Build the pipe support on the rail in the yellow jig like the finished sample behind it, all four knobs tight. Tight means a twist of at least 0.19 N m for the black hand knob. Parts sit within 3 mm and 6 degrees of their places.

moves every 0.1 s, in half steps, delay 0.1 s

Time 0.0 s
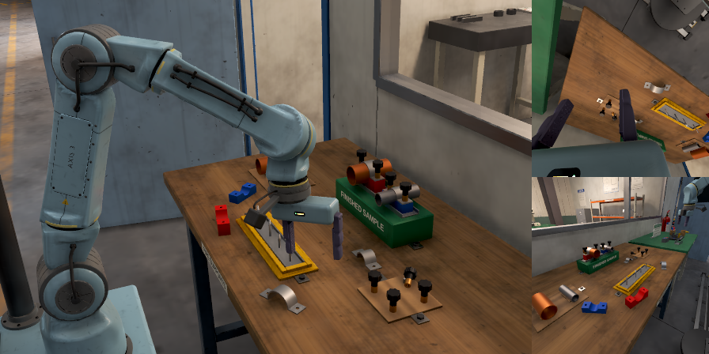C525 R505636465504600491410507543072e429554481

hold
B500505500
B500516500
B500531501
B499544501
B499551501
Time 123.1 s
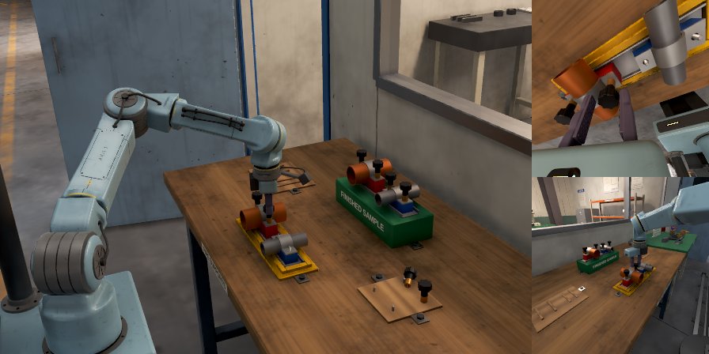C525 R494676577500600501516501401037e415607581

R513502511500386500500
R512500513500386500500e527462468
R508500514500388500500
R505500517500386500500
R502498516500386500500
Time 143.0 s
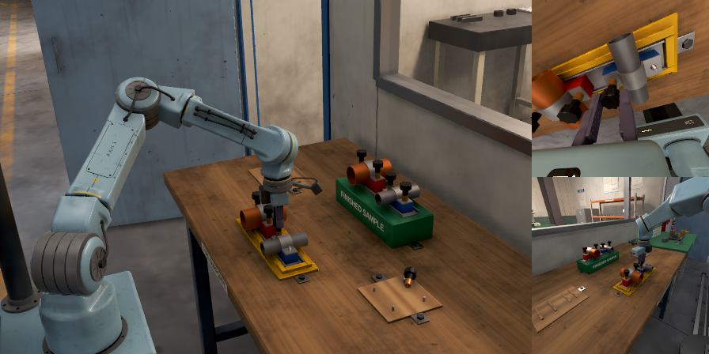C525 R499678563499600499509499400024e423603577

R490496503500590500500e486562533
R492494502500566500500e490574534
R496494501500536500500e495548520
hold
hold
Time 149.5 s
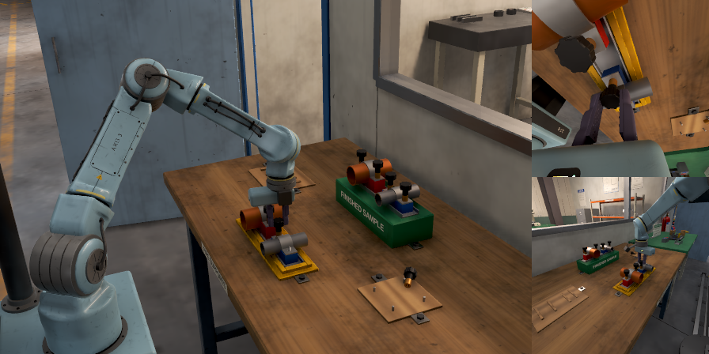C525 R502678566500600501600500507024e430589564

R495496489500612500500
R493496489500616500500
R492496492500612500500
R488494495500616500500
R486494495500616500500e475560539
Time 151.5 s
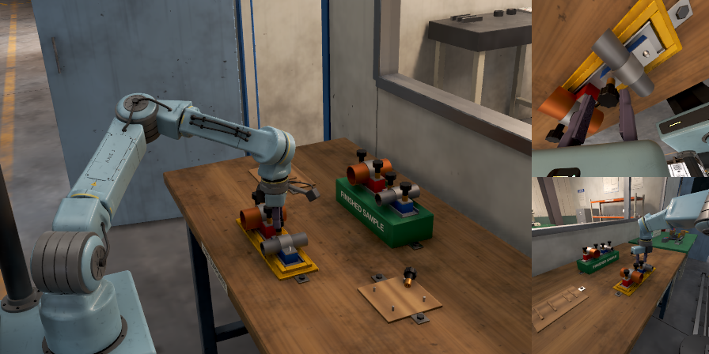C525 R498678562500600501496501400037e421610581

R516500506498386501500
R515500511500386500500e522454463
R511500512500384500500e520456464
R508500514500386500500e521458462
R505498517500384500500e521458460
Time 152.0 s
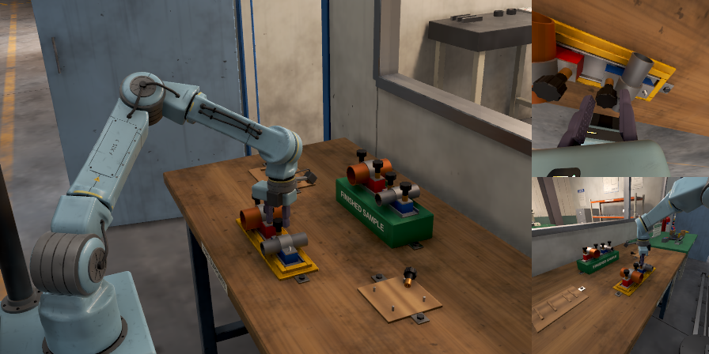C525 R502678564500600500587500450037e427596571

R500500516500388500500e519462462
R496500517500384500500
R494500516498386501500
R491500515498386501500
R488500511499388502500
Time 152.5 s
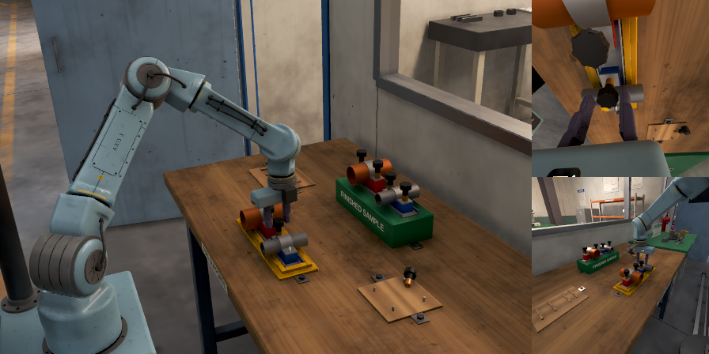C525 R502678568501600501584499555037e432585560

R486500508501386502500
R483500506500388500500e511474464
R482500503500388500500e510478466
R481502499500386500500
R483500492500384500500
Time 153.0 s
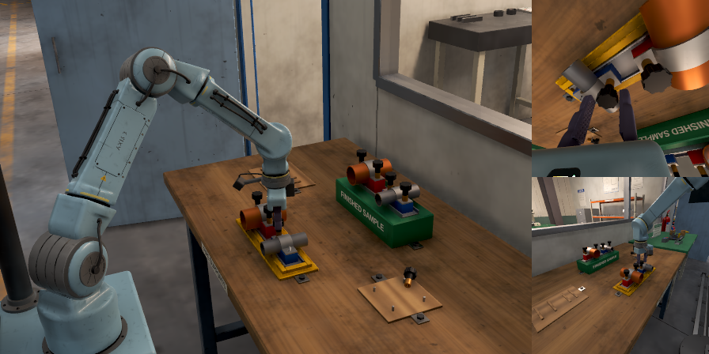C525 R499678570500600501502499600037e436578549

R485498491500384500500
R489500488500386500500
R490502484500388500500
R494500483500386500500e517488463
R497500482500386500500
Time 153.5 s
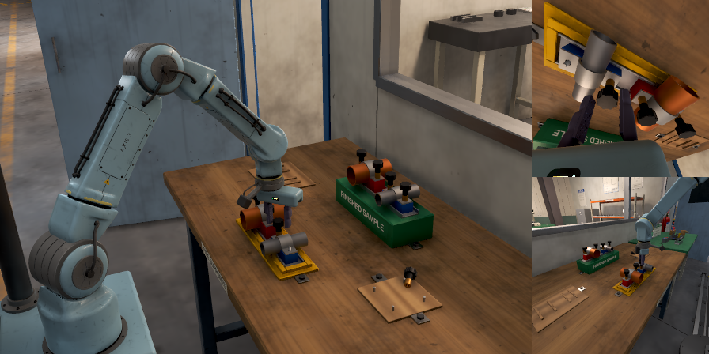C525 R495678568500600501407500538037e442572537

R502500483500386500500
R506500482500384500500
R509500487500386500500
R513500493500392500500
R513500495500408500500
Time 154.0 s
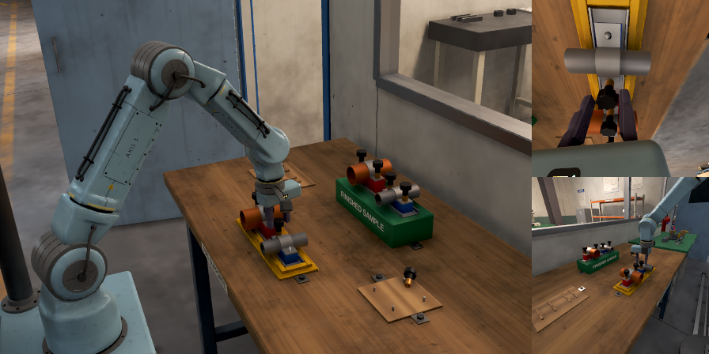C525 R495678563500600501424501435037e449571526

R510500497500432500500
R504500501500464500500
hold
hold
R499500502500526500480e491498515
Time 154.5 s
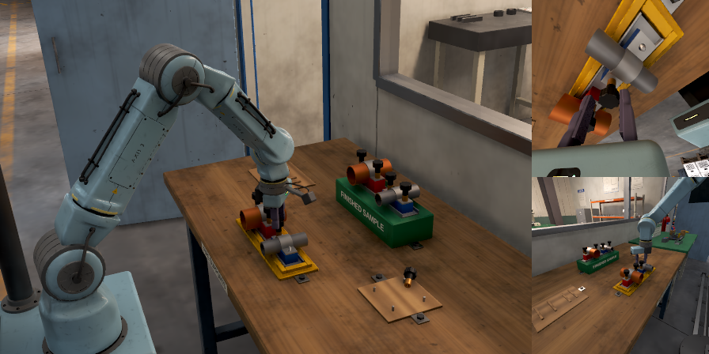C525 R497678563500600501468501405037e453572522

R497500505500556500500
R492500508500584500500
R492500508500606500500
R492500510500614500500
R495500512500614500500
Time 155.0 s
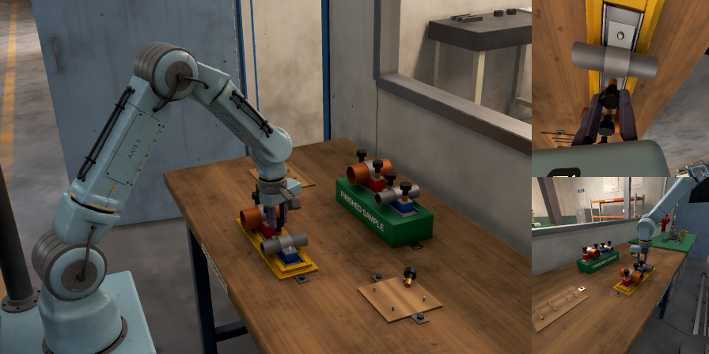C525 R496678564500600501420500440025e449571527

R497500513500616500491e472506542
R501500512500616500500e472508544
R503500512500614500500e476510541
R507498511500612500500
R508498508500614500500
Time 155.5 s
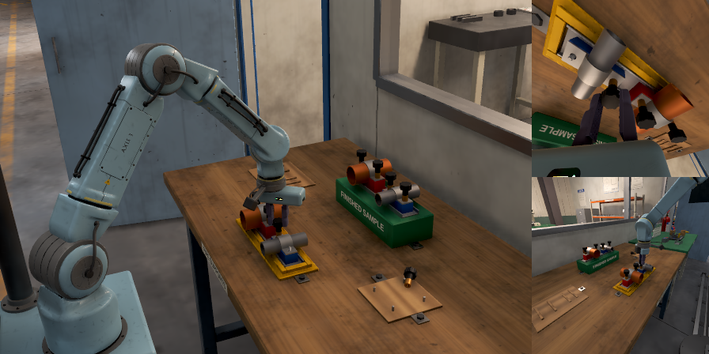C525 R496678567500600501410500544024e442573538

R510498508499616498500
R512498505499616498500
R513498501499614498500
R512498499499614498500e479524545
R514498496499614498500e477528547
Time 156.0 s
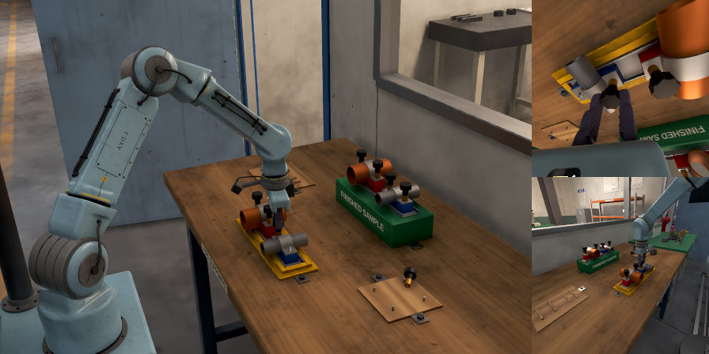C525 R498678569500600501497499600024e437578549

R511498493500612500500e480528542
R510498491500614500500
R508496490499614498500
R505496488499614498500
R503496487500616500500
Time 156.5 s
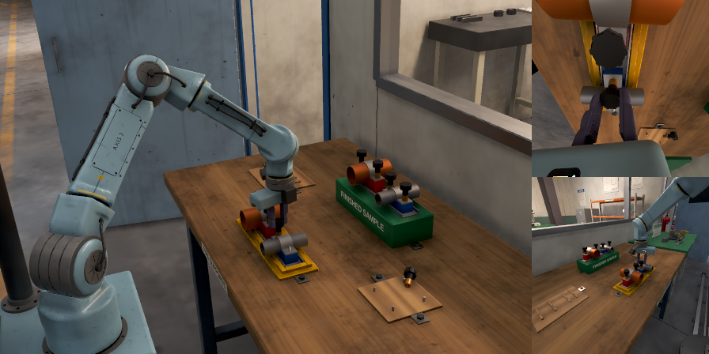C525 R501678568500600501587500549024e431586561

R501496487500612500500
R498496486499614498500e477546545
R495496487500614500500
R493496489500616500500
R490496492500614500500
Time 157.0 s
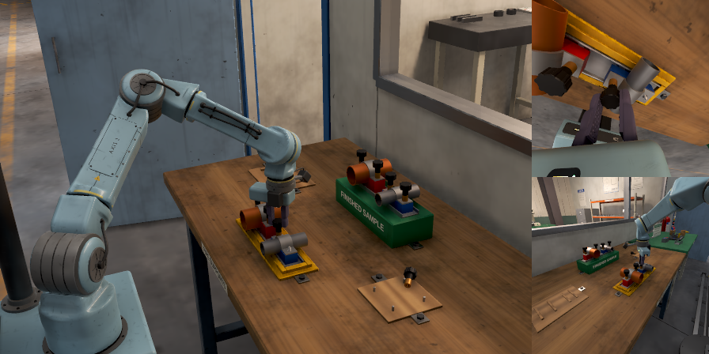C525 R501679564500600501583501445024e426597572

R488494495500614500500
R487494497500614500500
R487494499500614500500
R488494501500610500500
R488494503500594500500
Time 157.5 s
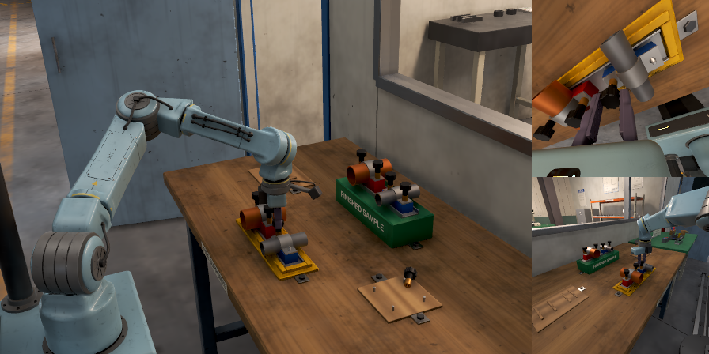C525 R498679563500600501489501401024e421612582

R493496504500568500500e489554521
R495496503500536500500e493538514
R498494501499512498500
R498494501
hold
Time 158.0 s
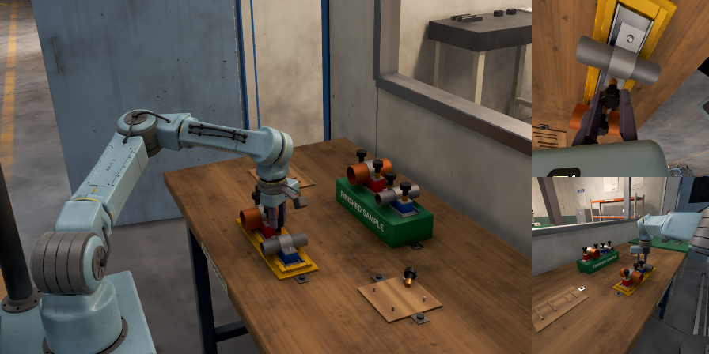C525 R497679563500600501439501420024e419623586

R500494500500494500513
R501494498500472500500
R502494493500444500500
R508500490500416500500
R513502488500394500500
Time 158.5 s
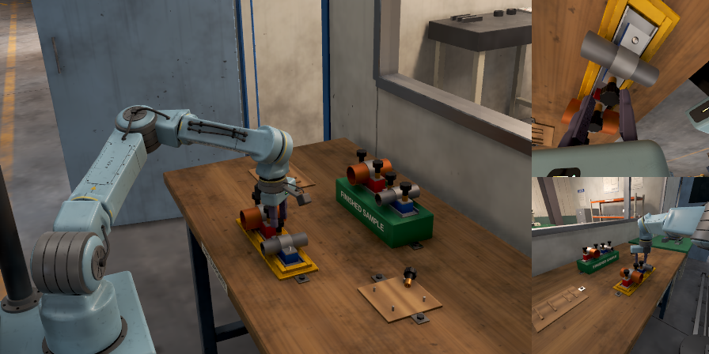C525 R497678563500600501457501410037e419619585

R515502496498388501500
R517500502498386501500e521446468
R516500506500384500500e522448465
R515500509500384500500e522448463
R512500513500388500500e522452463
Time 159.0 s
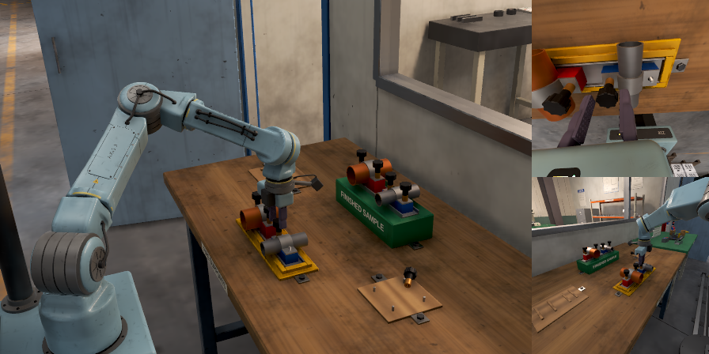C525 R501678562500600501558500419037e424603576

R508500516500388500500e521454462
R504500515500386500500e519456462
R500500516498384501500
R498500517498386501500
R494500516501386502500
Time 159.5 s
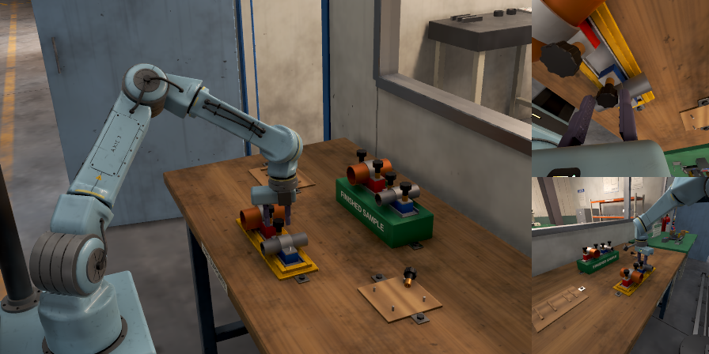C525 R503678566500600500599500513037e430591566

R489500513501388502500
R487500512500386500500
R484500510498384501500e511472464
R485500506498388501500e510476466
R484500502500386500500e513474462
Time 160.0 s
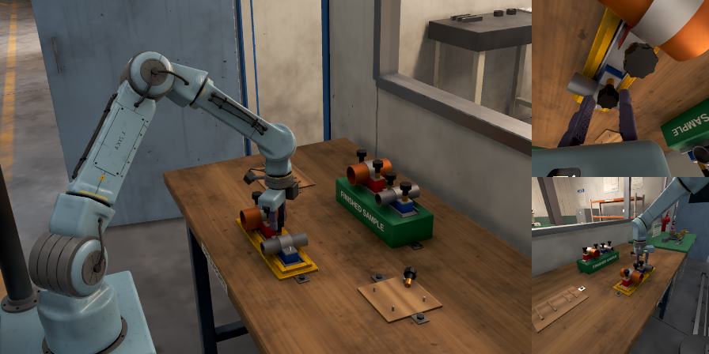C525 R500678570500600500534500594037e434581555

R483500496500386500500e514474457
R482500494500386500500e516476457
R485500491500386500500e518478458
R488500487500388500500e520482458
R490500484500384500500e521484455
